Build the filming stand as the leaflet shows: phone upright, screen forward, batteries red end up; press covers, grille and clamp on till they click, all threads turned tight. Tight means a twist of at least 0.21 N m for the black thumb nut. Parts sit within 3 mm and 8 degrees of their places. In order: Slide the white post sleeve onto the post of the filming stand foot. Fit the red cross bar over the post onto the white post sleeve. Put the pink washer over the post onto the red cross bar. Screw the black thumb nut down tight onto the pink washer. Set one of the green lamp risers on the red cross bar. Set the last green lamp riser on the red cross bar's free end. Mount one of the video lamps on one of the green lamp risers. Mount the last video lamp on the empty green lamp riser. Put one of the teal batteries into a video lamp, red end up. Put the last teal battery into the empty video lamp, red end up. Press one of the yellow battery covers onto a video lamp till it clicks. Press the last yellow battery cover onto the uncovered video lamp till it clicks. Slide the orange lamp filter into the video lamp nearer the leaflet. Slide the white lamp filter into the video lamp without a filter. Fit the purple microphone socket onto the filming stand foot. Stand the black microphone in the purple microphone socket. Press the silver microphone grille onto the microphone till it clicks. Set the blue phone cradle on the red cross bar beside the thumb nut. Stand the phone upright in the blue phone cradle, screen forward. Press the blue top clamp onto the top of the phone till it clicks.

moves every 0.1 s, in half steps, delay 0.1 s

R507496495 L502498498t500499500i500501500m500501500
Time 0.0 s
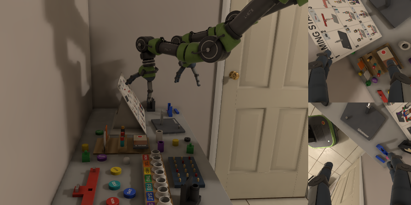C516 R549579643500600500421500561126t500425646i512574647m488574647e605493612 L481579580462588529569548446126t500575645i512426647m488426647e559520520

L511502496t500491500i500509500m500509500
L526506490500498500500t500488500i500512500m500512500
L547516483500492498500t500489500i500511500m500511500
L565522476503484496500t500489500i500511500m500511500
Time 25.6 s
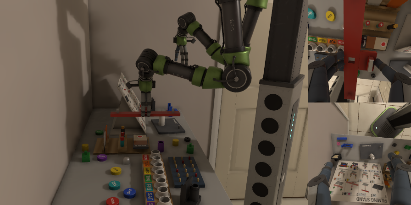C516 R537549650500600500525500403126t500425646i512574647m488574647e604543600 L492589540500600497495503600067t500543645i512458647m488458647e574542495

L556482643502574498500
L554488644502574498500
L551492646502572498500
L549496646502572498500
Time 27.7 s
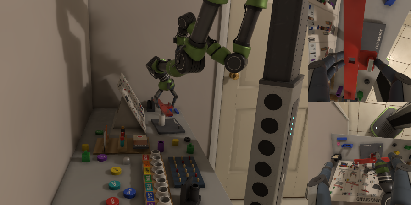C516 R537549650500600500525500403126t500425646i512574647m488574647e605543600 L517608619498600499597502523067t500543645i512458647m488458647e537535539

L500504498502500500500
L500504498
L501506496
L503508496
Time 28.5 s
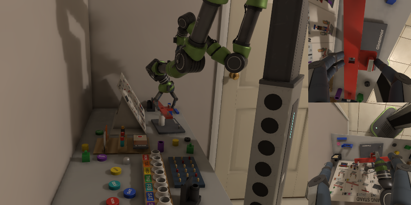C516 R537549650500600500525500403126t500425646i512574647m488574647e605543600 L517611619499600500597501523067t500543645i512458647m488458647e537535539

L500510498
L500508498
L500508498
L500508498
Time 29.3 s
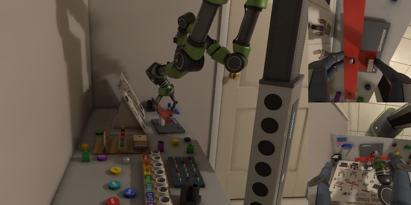C516 R537549650500600500525500403126t500425646i512574647m488574647e605543600 L517616619498600500597502523067t500542645i512458647m488458647e537534540

L502512498
L502510498
hold
hold
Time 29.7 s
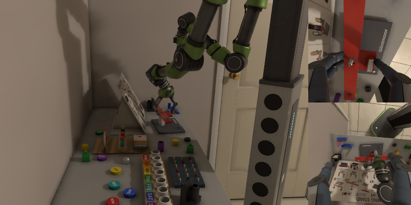C516 R537549650500600500525500403126t500425646i512574647m488574647e605543600 L517618619498600500597502523067t500542645i512458647m488458647e536534541

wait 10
L502500498t500474495i500522496m500522496
Lt500491499i500508499m500508499
L502498498t500501500i500499500m500499500
Lt500502500i500498500m500498500
Lt500503500i500498500m500498500
Li500498500m500498500
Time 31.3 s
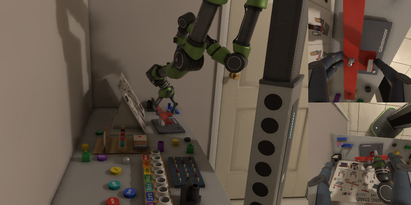C516 R537549650500600500525500403126t500425646i512574647m488574647e605543600 L517618619498600500597502523072t500545645i512455647m488455646e536534541

Lt500502500
hold
L500498498i500501500m500501500
Li500501500m500501500
L500496498i500501500
L500484498i500499500
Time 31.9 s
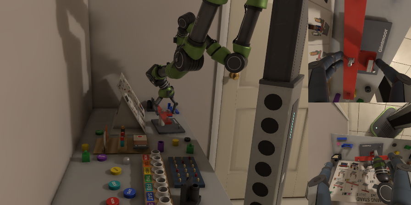C516 R537549650500600500525500403126t500425646i512574647m488574647e605543600 L517618619498600500597502523075t500547645i512454647m488454646e536534541

L500466498i500499500
L497442493500494500500t500500501
L490424484500484500500
L477406466500466500500
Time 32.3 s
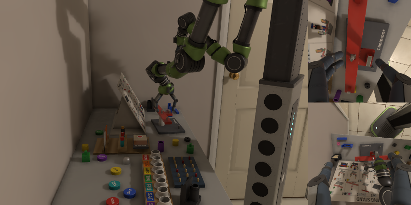C516 R537549650500600500525500403126t500425646i512574647m488574647e605543600 L516612619498600500597502525075t500547645i512454647m488454646e537535539

L464398446500444500500
L447394425500424500500
L437396411500412498500
L431400402500404498500
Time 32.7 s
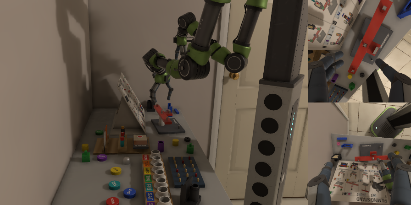C516 R538549650500600500525500403126t500425646i512574647m488574647e605543600 L509594610498600500582501557075t500547646i512454647m488454646e540540528

L428404397500402498500
L426408395500404500500
L424410394500408500500
L424412394500414500500
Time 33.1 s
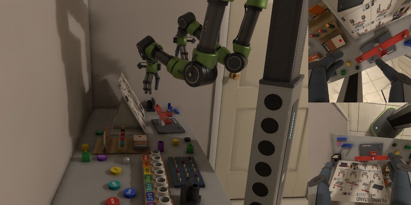C516 R537549650500600500525500403126t500425646i512574647m488574647e604543600 L496577592500600500538500593075t500547646i512454647m488454646e545543514

L424414394500420500500
L426416397500430500500
L431420404500442500500
L439428415498458500500
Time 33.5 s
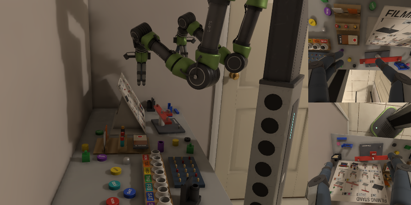C516 R537549650500600500525500403126t500425646i512574647m488574647e604543600 L483562574500600501492499600075t500547646i512454647m488454646e547544509

L449436429498472500500
L460448445498484502500
L472462461498490502500
L485478477
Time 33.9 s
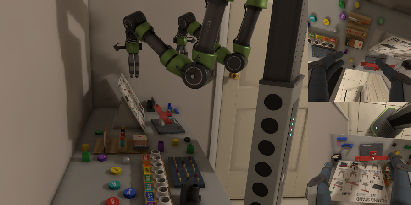C516 R537549650500600500525500403126t500425646i512574647m488574647e604543600 L474552562500600501476499597075t500547646i512454647m488454646e542543509

hold
L501496496
hold
hold
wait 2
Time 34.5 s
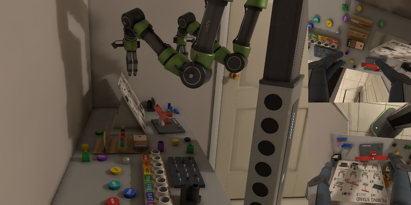C516 R537549650500600500525500403126t500425646i512574647m488574647e604543600 L473550560500600500474500597075t500547646i512454647m488454646e540543510

L502498500
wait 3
B500499503
B500495511
B500489523
B500483536
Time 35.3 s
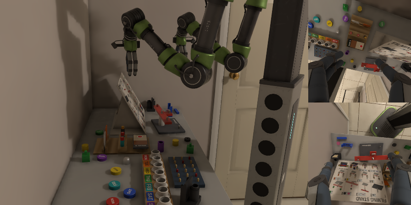C516 R536549649500600500526500404126t500425646i512574647m488574647e604543600 L473550559500600500473500596075t500547646i512454647m488454646e541543510

B500478546
B500474555
B500470563
B500468570
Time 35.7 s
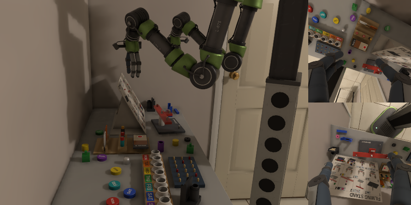C516 R526549647500600500539500408126t500425646i512574647m488574647e600543607 L476550549500600500460500592075t500547646i512454647m488454646e550543509

B501466574
B501465576
B501465575
B501466573
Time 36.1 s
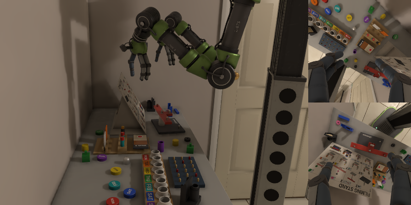C516 R511549640500600500559500419126t500425646i512574647m488574647e592543618 L484550533500600500441500581075t500547646i512454647m488454646e565543510

B501468569
B501471563
B500474555
B500478546
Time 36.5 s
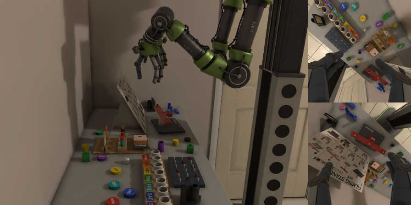C516 R499549630500600500575500433126t500425646i512574647m488574647e582543625 L495550520500600500425500566075t500547646i512454647m488454646e579543515

L502500498 B500484536
B500490524
B500495511
hold
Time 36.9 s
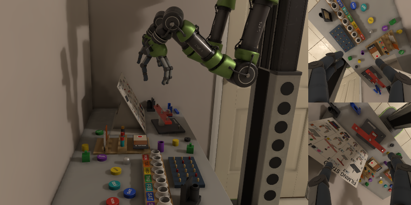C516 R493549624500600500582500442126t500425646i512574647m488574647e577543629 L501550514500600500418500557075t500547646i512454647m488454646e586543519

hold
hold
hold
hold
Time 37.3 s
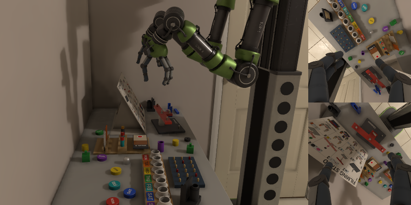C516 R493549623500600500582500443126t500425646i512574647m488574647e576543629 L501550513500600500418500557075t500547646i512454647m488454646e586543519

R508492513499504504500t500501500i500499500m500499500
R516484527497508508500t500510500i500490500m500490500
R527480549496518512500t500512500i500488500m500488500
R536484567494528513500t500511499i500489499m500489499
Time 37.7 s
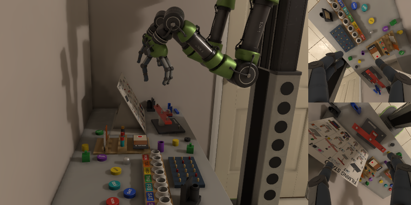C516 R493548625498600499581501441125t500428646i512570647m488570647e578543629 L501550514500600500418500557075t500547646i512454647m488454646e586543519

R545498586492544515500t500510499i500490499m500490499
R550516601490558515500t500511500i500489500m500489500
R555538612488570512500t500512500i500488500m500488500
R558556617486578510500t500512500i500487499m500487499
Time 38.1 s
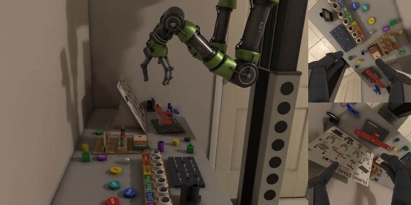C516 R500548639489599496564504424095t500443645i512555646m488555646e587544632 L502550514500600500418500557075t500547646i512454647m488454646e586543519

R556574615487582508500t500512495i500488494m500488494
R555588608487582506500t500512490i500487489m500487489
R550598601489580504500t500513485i500487486m500487486
R549604597491578503500t500507494i500497498m500497498
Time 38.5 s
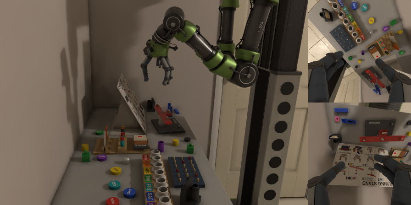C516 R509559659481598494521498402063t500459641i512539641m488539641e599544631 L502550514500600500418500557075t500547646i512454647m488454646e586543519

R546610593496576501500t500505498i500498499m500498499
R543614586496572499500t500503496i500498496m500498496
R540620579498568498500t500503498i500497497m500497497
R538624575499564496500t500506497i500496498m500496498
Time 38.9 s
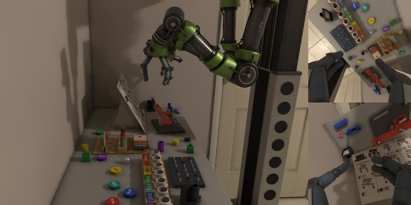C516 R517578676478597499475493403047t500467633i512532635m488532635e603544628 L502550514500600500418500557075t500547646i512454647m488454646e586543519

R535626571499558494500t500498500i500502500m500502500
R532628564499552492500t500504497i500496497m500496497
R526626555498544488500t500498499i500500498m500500498
R521620544497536483500t500499499
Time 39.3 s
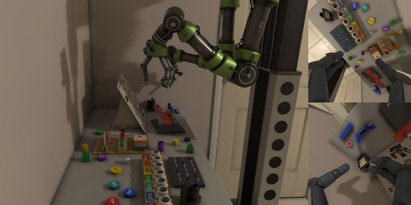C516 R523601689481598504442493419043t500470630i512530632m488530632e598544629 L502550514500600500418500557075t500547646i512454647m488454646e586543519

R517606533495526481500
R513592522493518481500
R506572513491510482500
R503552507492504485500
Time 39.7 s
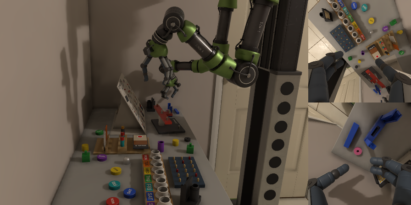C516 R526621695493600504428497431044t500469630i512530631m488530631e588544635 L501550514500600500418500557075t500547646i512454647m488454646e586543519

R502530502
R502512500497500495500
hold
hold
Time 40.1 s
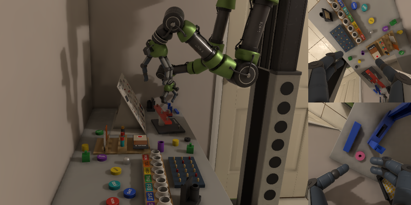C516 R527628696500600500426500433044t500469630i512530631m488530631e582544639 L501550514500600500418500557075t500547646i512454647m488454646e586543519

hold
R502508498
R502520498
R502532498
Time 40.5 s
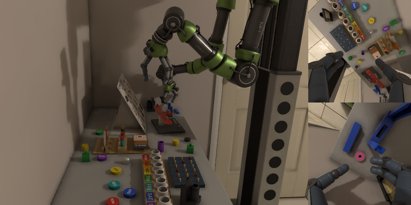C516 R527629696500600499426500433044t500469630i512530631m488530631e582543640 L502550514500600500418500557075t500547646i512454647m488454646e586543519

R500538498502500500500
R501540496
R502538498
R502532498
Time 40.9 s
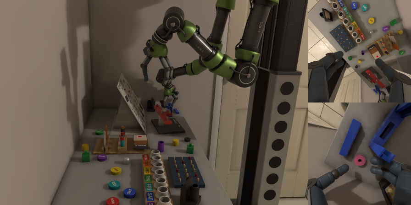C516 R527636696500600500426500433044t500469630i512530631m488530631e579543641 L502550514500600500418500557075t500547646i512454647m488454646e586543519

R502524500
hold
R502506498
hold
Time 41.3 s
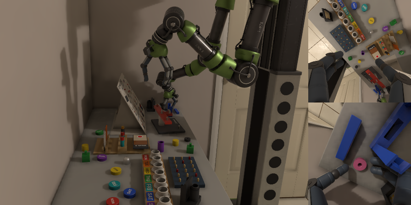C516 R527640696500600500426500433044t500469630i512530631m488530631e577543642 L502550514500600500418500557075t500547646i512454647m488454646e586543519

hold
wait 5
Rt500505500i500495500m500495500
hold
Rt500505500i500495500m500495500
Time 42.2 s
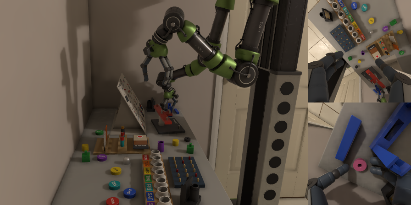C516 R527640696500600500426500433039t500471630i512528631m488528631e577543642 L502550514500600500418500557075t500547646i512454647m488454646e586543519

R502500500t500505500i500495500m500495500
Rt500505500i500495500m500495500
Rt500505500i500495500m500495500
Rt500505500i500495500m500495500
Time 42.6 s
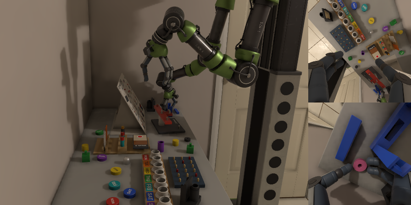C516 R527640696500600500426500433027t500477629i512522631m488522631e577543642 L502550514500600500418500557075t500547646i512454647m488454646e586543519

Rt500505500i500495500m500495500
Rt500505500i500495500m500495500
Rt500499500i500495500m500500499
Rt500502499i500499499m500498499
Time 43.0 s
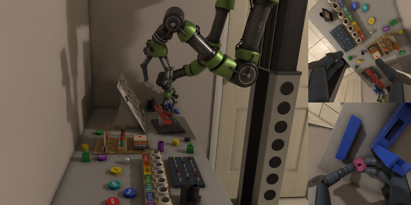C516 R527640696500600500426500433018t500482630i512517631m488518631e577543642 L502550514500600500418500557075t500547646i512454647m488454646e586543519

Rt500503498i500498498m500497498
hold
hold
R500486498t500503499 L509510509t500492500i500508500m500509500
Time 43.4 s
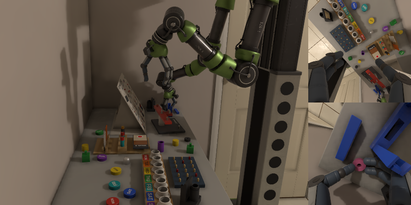C516 R527640696500600500426500433017t500483629i512516630m488517630e577543642 L502550514500600500418500557075t500547646i512454647m488454646e586543519

R500470498500502500500t500504499i500497499m500496499 L517524519500502500500t500489500i500512500m500512500
R494446499500504500500 L529542535500506500500t500489500i500512500m500512500
R484430497500506502500t500504498 L539556547500510500500t500497500i500502500m500502500
R466420482500510502500m500496498 L551572563500516500500t500486497i500510498m500510498
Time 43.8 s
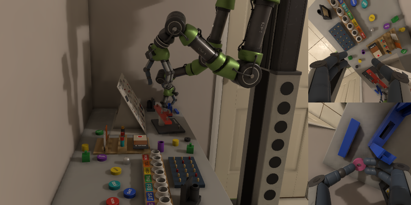C516 R526634696500600500425500434017t500483629i512516631m488517631e579543641 L504555518500600500419500559054t500536646i512465647m488465647e590544520

R449418463499510504500t500505497 L559584574500524500500t500497499i500502500m500502500
R439416439500496502500i500496498 L565594586500534500500t500486496i500512498m500511498
R436414419498478500500 L570598592502542500500t500502501i500501501m500500501
R441418401498464498500m500495498 L572600595502550500500m500499501
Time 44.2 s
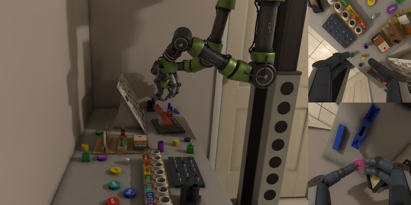C516 R517620689499600501424499435017t500483629i512516631m488517631e579543639 L514570532501600499429501571037t500526643i512472646m488472645e605544523

R443426389498458498500 L574602595502554500500t500506502
R449438378498452498500 L574602595502558500500i500498500
R456450371498448498500 L574604595502560500500
R469462363498442498500 L572606595502562500500
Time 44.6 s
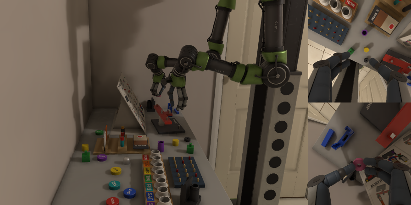C516 R507607669500600500444500417017t500483629i512516631m488517631e580544636 L527588549500600499456501590044t500531645i512470647m488470647e618543520

R484474360501438496500 L568608592502564500500
R505490357501434496500 L563608585502562500500
R523502360499434496500 L557608576502556500500
R535516370499434496500 L545600560502544500500
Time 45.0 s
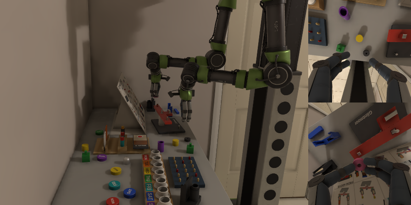C516 R504603644503600502478502402017t500483629i512516631m488517631e584544632 L539607564500600499493501600045t500531645i512469646m488470647e620542516

R539522383496438497500 L533590546502534500500
R537522399498450502500 L521574530502522500500
R530520416497462506500 L514556516502512500500
R520524440497476506500 L505532507502506500500
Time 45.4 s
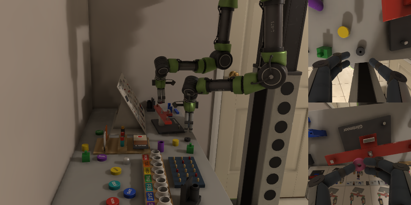C516 R510606624503600502513502401017t500483629i512516631m488517631e592544632 L544623572500600499512501599045t500532645i512469646m488470647e616543515

R514528466497486504500 L502514502
R508522485
R505512495500498502500
hold
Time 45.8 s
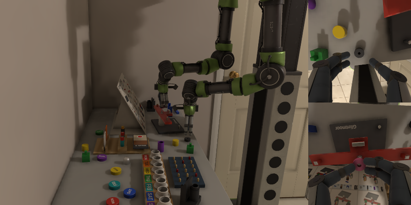C516 R512611618500600502522502402017t500483629i512516631m488517631e594544633 L544626572500600500514500599045t500531645i512469646m488470647e614543516

hold
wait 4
R502498502
hold
hold
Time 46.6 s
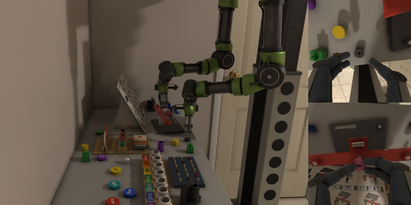C516 R512611618500600502522502402017t500483629i512516631m488517631e595544633 L544626572500600500514500599045t500532645i512469646m488470647e614543516

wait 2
R502502498500500502500
R502504498499500504500
R504506499
R504508499499500504500
